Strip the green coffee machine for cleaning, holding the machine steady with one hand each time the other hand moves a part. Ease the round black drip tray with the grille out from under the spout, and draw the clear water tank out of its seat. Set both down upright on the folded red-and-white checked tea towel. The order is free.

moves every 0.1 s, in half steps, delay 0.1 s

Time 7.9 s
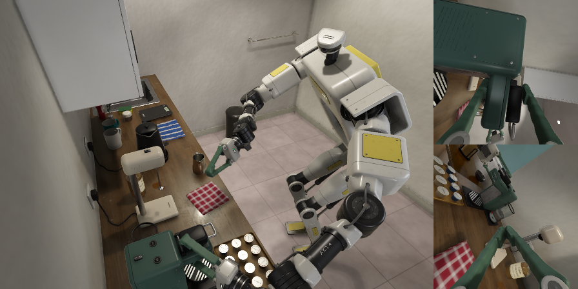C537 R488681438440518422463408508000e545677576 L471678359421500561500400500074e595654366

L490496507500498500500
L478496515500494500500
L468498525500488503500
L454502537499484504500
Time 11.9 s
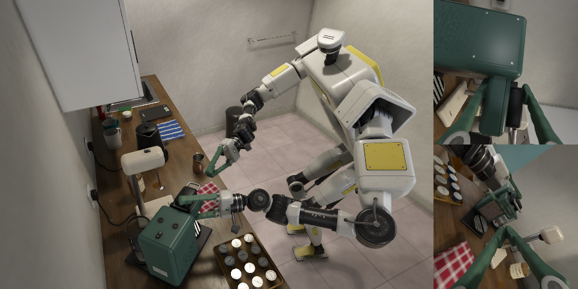C537 R487681437440518422463408508000e546677576 L465678394401501489500400499075e611671367

hold
hold
hold
hold
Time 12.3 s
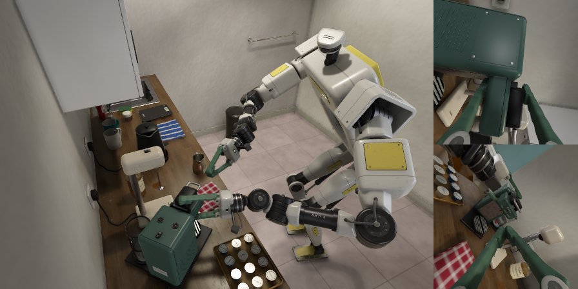C537 R487681437440518422463408508000e546677576 L465678394401500489500400499075e611671367

hold
hold
hold
hold
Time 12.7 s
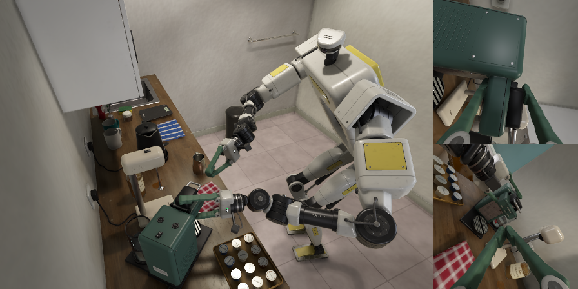C537 R487681437440518422463408508000e546677576 L466678394401500489500400499075e611671367

hold
hold
hold
hold
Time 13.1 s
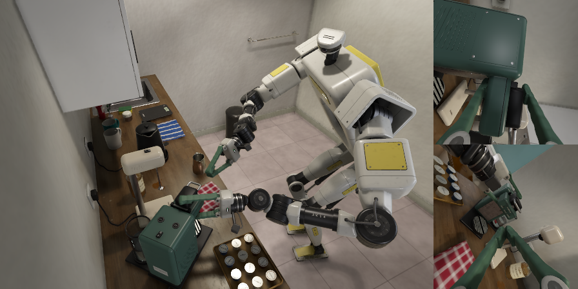C537 R488681437440518422463408508000e546677576 L466678394401500489500400499075e611671367

hold
hold
hold
L508498515
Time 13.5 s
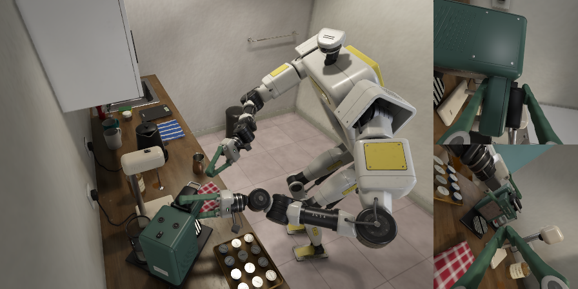C537 R488681437440518422463408508000e546677576 L466678394401500488500400499074e611671367

L513498521
L523498528500498497500
L529498533
L534498540499500499500
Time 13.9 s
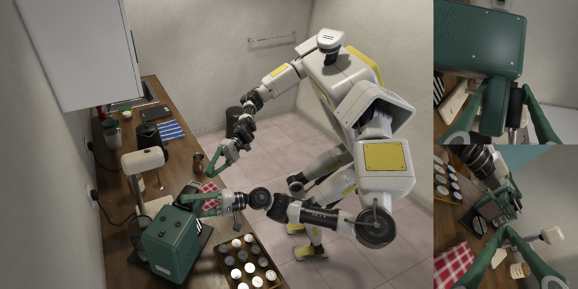C537 R487681437440518422463408508000e546677576 L468677396401500486500400500074e612672368

L537498543500500497500
L531498540
L528500532
L521498528
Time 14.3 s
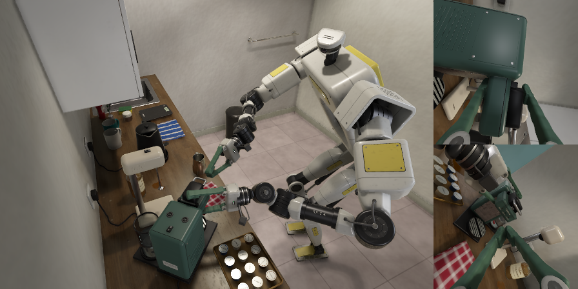C537 R487681437440518422463408508000e546677576 L472677400401500485500400500074e613674368

L518498519
L513498515
L512498511500502497536
hold
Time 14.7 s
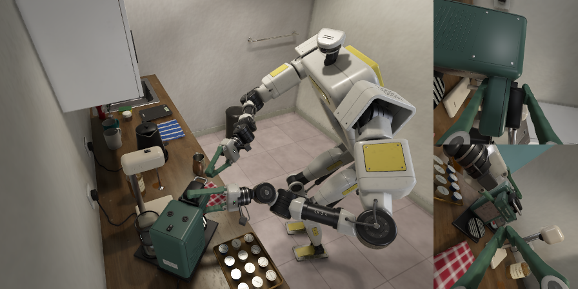C537 R487681437440518422463408508000e546677576 L472678400401500486500400499074e613673368

L510498512499500499500
hold
hold
hold
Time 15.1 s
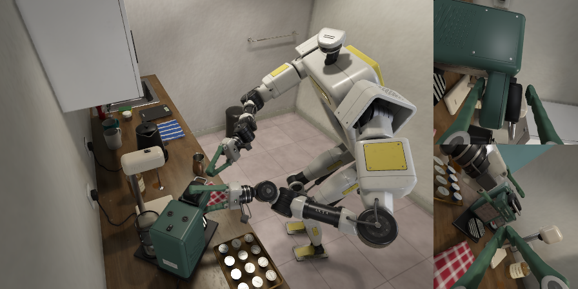C537 R488681438440517422463407508000e546677576 L473677402401500486500400499111e614674368

R497502497 L501502499
R495500490 L513498501
R491500480 L524498504
R484502471 L540500504
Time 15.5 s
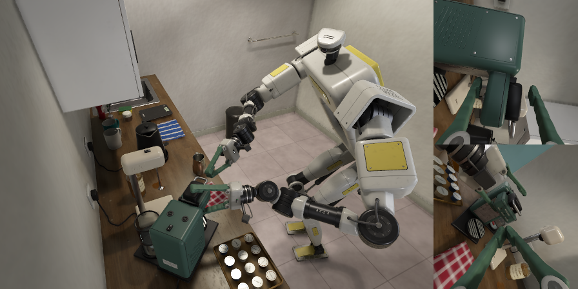C537 R487681435440517422463407508000e546677573 L476677402401501486499400500110e615673367

R479504467 L553502506500500500508
R481504465 L563504509496500499500
R483502468 L565508512489500495500
R485502472 L561520514471500487500
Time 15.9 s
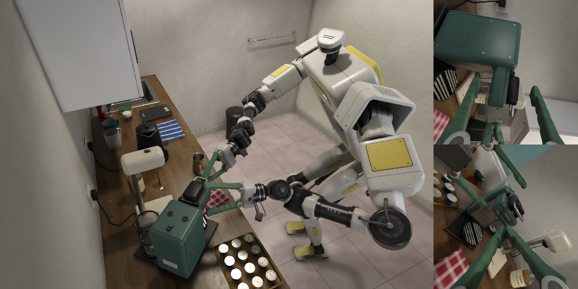C537 R482682428440517422463408508000e547674564 L489678404401502486497400504118e623668364

R487502476 L551532515453502477500
R491500486 L543540516443502473500e507482493
R497500497 L534544516438502472500
L526544516441502472500
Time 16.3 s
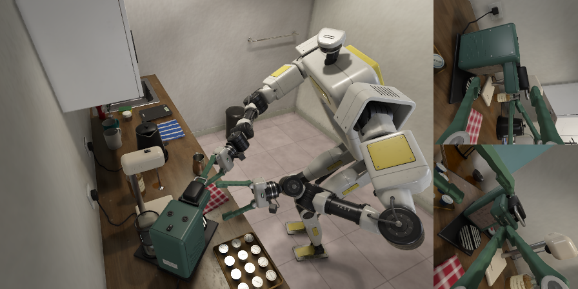C537 R480682424440517422463407508000e548672560 L499686407402515484479412543118e626665362

L519544518444500472500
L510542518448500476500e478558529
L502540518454502479500
L496538516458502480500
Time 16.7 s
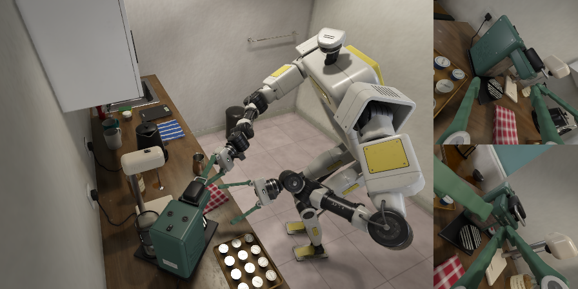C537 R480682425440517422463408508000e548672560 L502696411406526477466440573118e622676368

L492542517460500481500
L484546520457500481500
L478550523456500480500
L475550526458500480500
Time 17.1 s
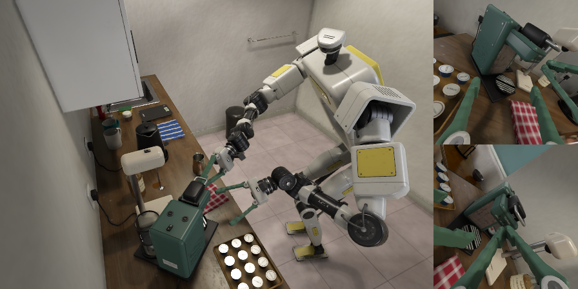C537 R480682425440517422463408508000e548672560 L499706415410531469460472587118e615693382

L474546525461500480500
L475540523468502484500e446524548
L482528516479502491500e431478506
L490514502489500495500e444466489
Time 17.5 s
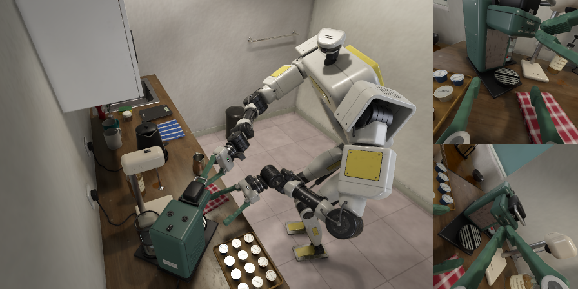C537 R480682425440517422463408508000e548673560 L494714421413532462459497591118e603699392

Le476480494
L501502499499500499500
hold
hold
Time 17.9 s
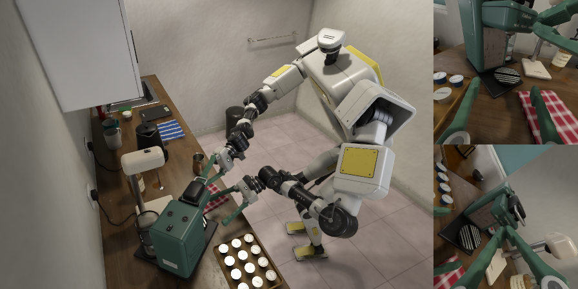C537 R480682425440517422463407508000e548672560 L493715420414532461459500591118e600696391

R499500499
R500500497
hold
R499500499
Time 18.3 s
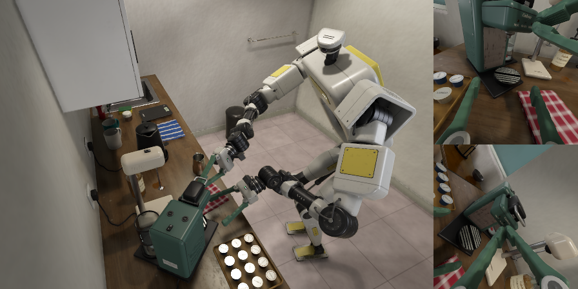C537 R480682424440517422463407508000e548672560 L493715420414533461459500591118e600696391

hold
hold
hold
R498500496 L491502497
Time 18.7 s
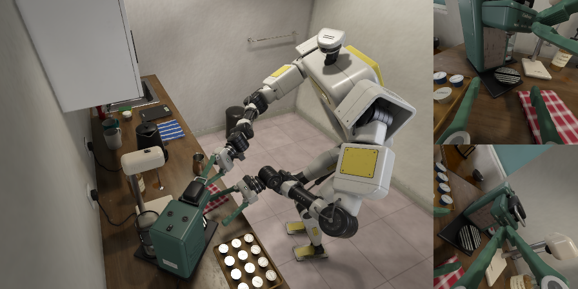C537 R480682424440517422463408508000e548672560 L493715420414533461459500591118e600696391

R495500490 L481506493500498500500e500502503
R494500486 L467512488
R494500486 L459518486
R495500487 L456516483
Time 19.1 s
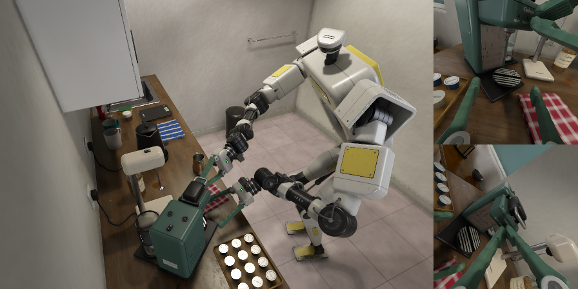C537 R479682421440517422463408508000e549671556 L487717418414532460458500591118e599695391

R495500490 L458516483500500500500
L463512484
L468508487
L470504485
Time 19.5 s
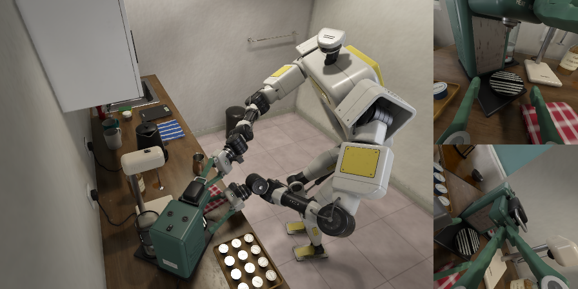C537 R478682420440517422463408508000e550670555 L478720414414532460457500590118e597694390

L470502485
L473500488
L479500491
L490502496501500499500
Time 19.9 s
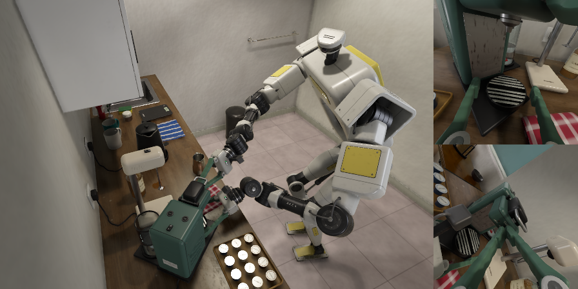C537 R478682420440517422463408508000e550670555 L472721411414532460458500591118e596693390

hold
hold
R499500499 L500500500
hold
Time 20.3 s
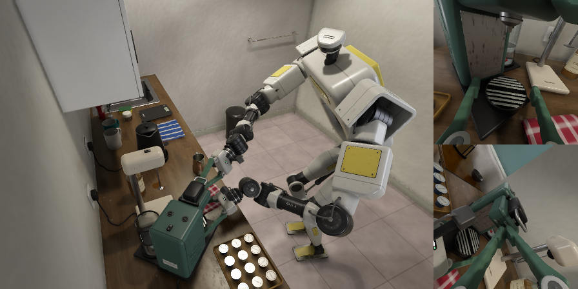C537 R478682420440517422463408508000e550670555 L472721411415533460457500591118e596693390

hold
R500500497
hold
hold
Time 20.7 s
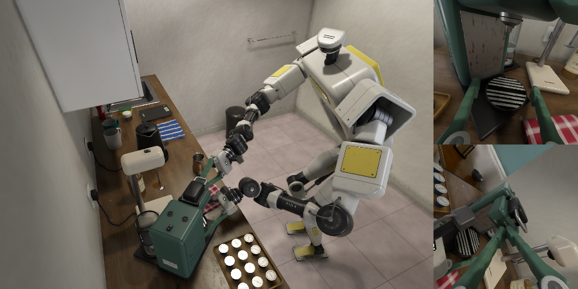C537 R478682420440517422463408508000e550670554 L472721411415533460457500591118e596693390

hold
hold
R499500499 L500500500500500500460
L500500500500500500460
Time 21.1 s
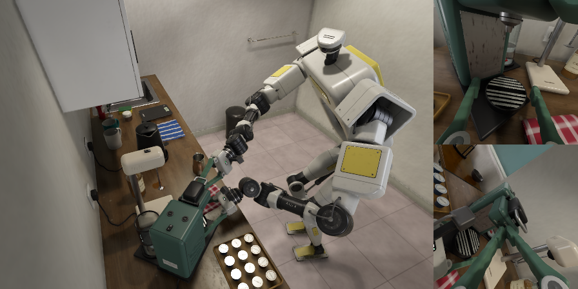C537 R478682420440517422463407508000e550670554 L472721411415533460457500591118e596693390

L500500500500500500460
R497500497 L500500500500500500460
L499500499500500500460
L499500499500500500490
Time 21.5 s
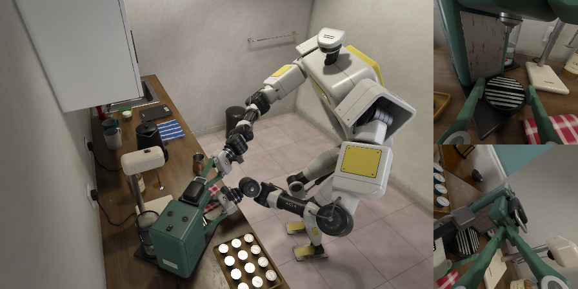C537 R478682420440517422463407508000e550670554 L472721411415533460457500591096e596693390

R499500499 L499500499500500500490
L500500500500500500490
L504498501
L509496505
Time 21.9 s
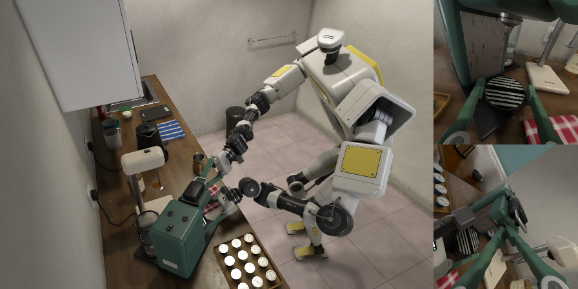C537 R478682420440517422463407508000e550670554 L472720412415533460458500591096e596693390

L513494507
R497500497 L520490508
L521490509
R499500499 L517492505
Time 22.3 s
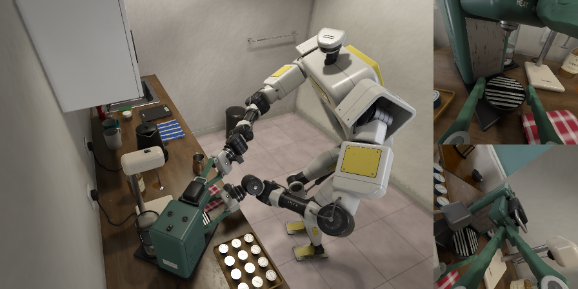C537 R478682420440517422463407508000e550670554 L476718414414533460458500591096e597693389

L510496504
hold
R497500497
hold
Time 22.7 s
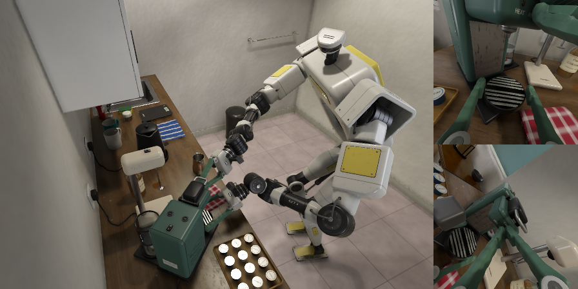C537 R478682420440517422463407508000e550670554 L478718414415533460457500590096e597693390

hold
R499500499 L506494505500506500500
L512486514500512500500
L522478523500520500500
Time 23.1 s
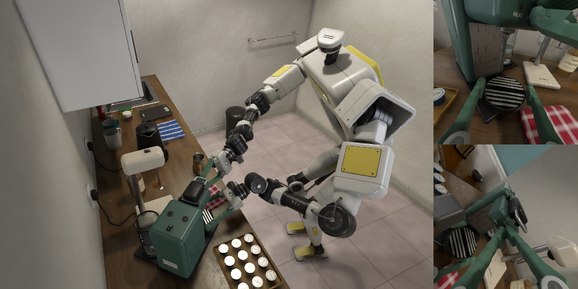C537 R478682420440517422463407508000e550670554 L479716416413533463461500592096e598691387

L531474537500526500500
L538480550501532501500
L541490561501534501500
L544502567500536500500
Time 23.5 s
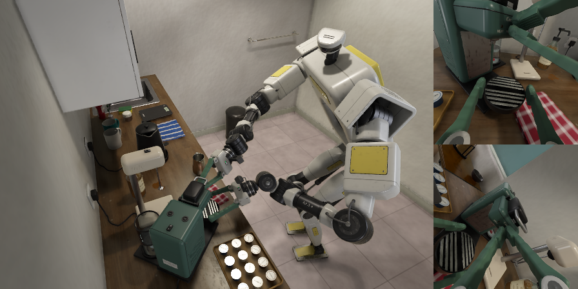C537 R478682420440517422463407508000e550670554 L487712426407532483482500598096e607685377

L542506570500536500500e526460464
L532504566500536500500
L520498557500536500500
L513496551501536499500
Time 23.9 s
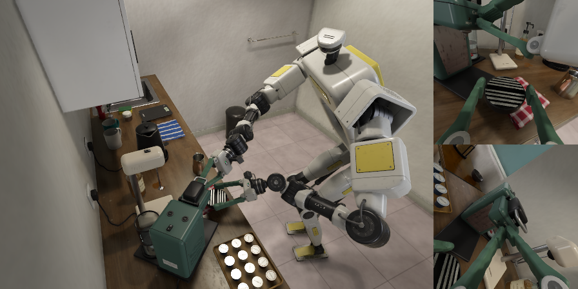C537 R478682420440517422463407508000e550670554 L494712440406532508508501600096e612677370

R497500497 L510496545501536499500
L507500537500532500500
R499500499 L504510528501524499500
L501522517501516499500
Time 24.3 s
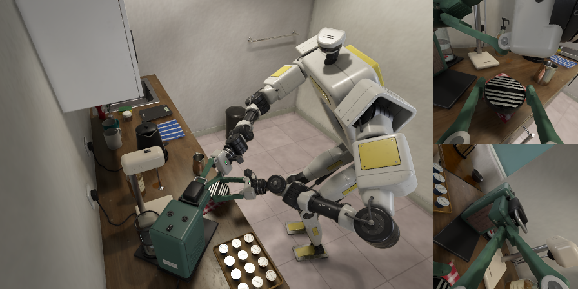C537 R478682420440517422463407508000e550670554 L495713449410532529531500595096e612670367

L500532506500508500500
L501532501
R497500497 L500528500
L499522501
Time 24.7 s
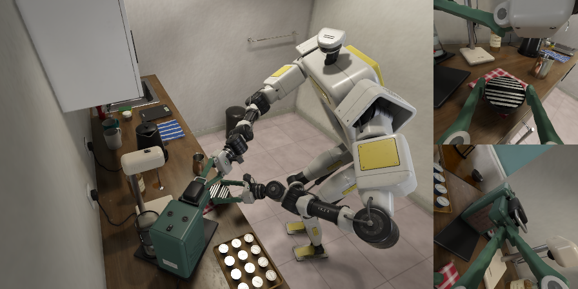C537 R478682420440517422463407508000e550670554 L496719450411532533534500594096e613672368

R499500499 L499520499500500500522
hold
hold
hold
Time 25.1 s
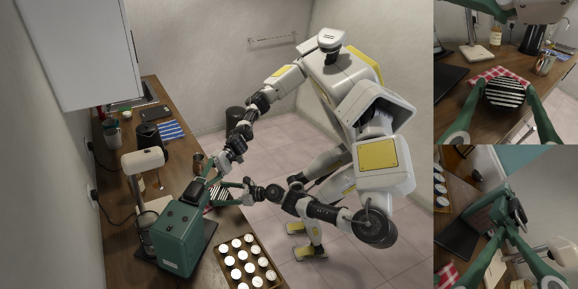C537 R478682420440517422463407508000e550670554 L496722450411532533534500594107e613674368

hold
R497500497 L500500500
hold
R499500499
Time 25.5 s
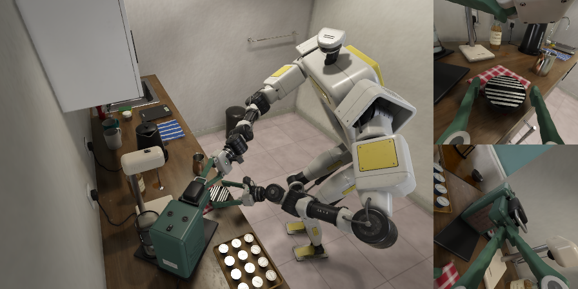C537 R478682420440517422463407508000e550670554 L496722450411532532534500594118e613674368

hold
hold
hold
L504490498
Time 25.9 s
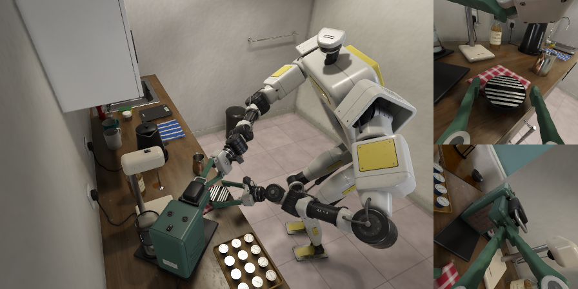C537 R478682420440517422463407508000e550670554 L496722450411532533534500594118e613674368

L510478495
L520464491
L528452488499500499500
L536442482494506497500
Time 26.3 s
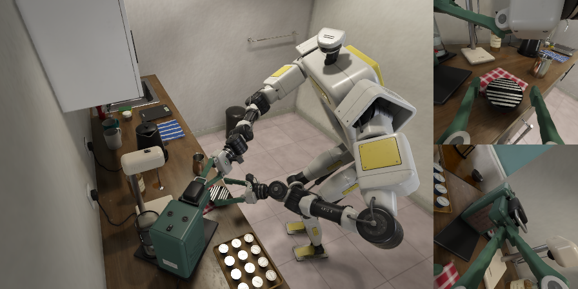C537 R478682420440517422463407508000e550670554 L500714448411533532534500594118e616668365

R497500497 L542436473491512495500
L548432463487518493500
L554432457481526491500
L557434452480530486500
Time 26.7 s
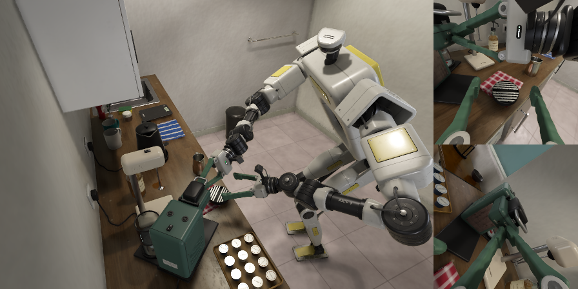C537 R478682420440517422463407508000e550670554 L510699441418540540546508588118e625644356

L554434449478530485500
L539432446477526484500
L520432447478522482500
L496436449478514482500
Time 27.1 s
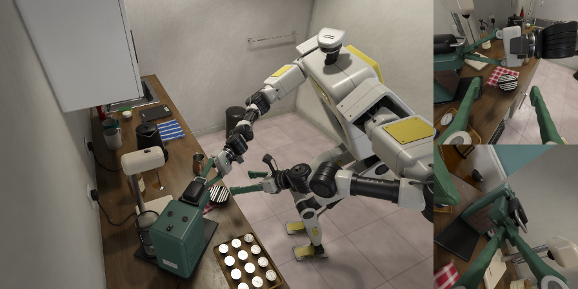C537 R478682420440517422463407508000e550670554 L519684430431556546563515576118e635624355

L477440454481508482500
L466442460483502484500
L455446463484498485500e405554507
L449450466485496486500
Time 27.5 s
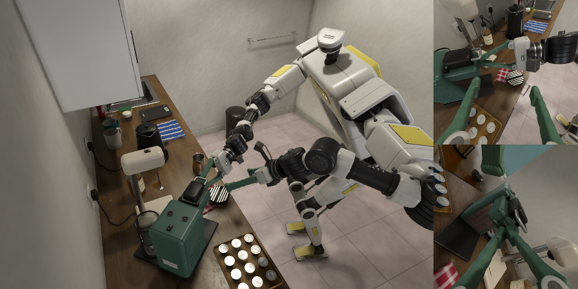C537 R478682420440517422463407508000e550670554 L513672421439569540567517572118e624631355

L453456475487496488500
L461468483490496490500
L467478488493494493500
R498500496 L470480488493494493500e441490519
